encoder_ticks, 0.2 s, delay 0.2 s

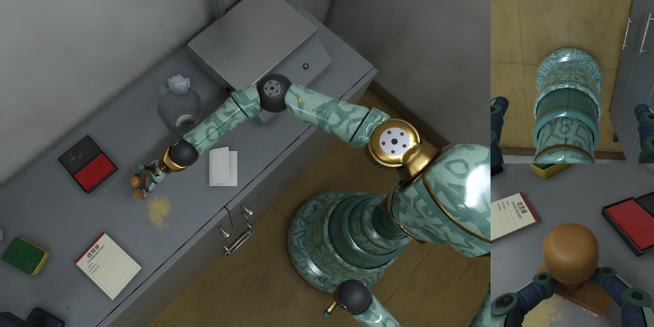R joints 76 78 -91 70 59 -20 130, 479 -546 98, 76 -31 -57, -38 -93 0, 10, tips 0 -10 96, 0 11 96. L joints 70 23 -87 114 -113 94 0, 303 -5 26, 0 0 -100, 0 -100 0, 83, tips 0 50 96, 0 -49 97. Torso joints 395. Camera 447 -188 1015, -21 -22 -95, -72 69 0
2915,2940,1015,2847,2719,1817,3525,10,0,-10,96,0,11,96,2841,2305,1063,3347,764,3112,2051,83,0,50,96,0,-49,97,395

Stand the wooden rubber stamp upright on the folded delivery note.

2866,3181,1024,3190,2515,1812,3727,0,0,2,90,0,-9,86,2841,2305,1063,3345,764,3111,2049,83,0,50,96,0,-49,97,395
